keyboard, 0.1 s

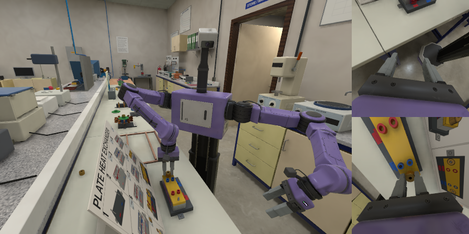R -27 492 627, 0 100 0, -99 0 -14, 24. L 343 473 433, -63 74 23, 35 1 94, 67. Base. Camera 1505, 1 33 94, 100 -2 0

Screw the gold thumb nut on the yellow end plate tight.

R> e12 x5
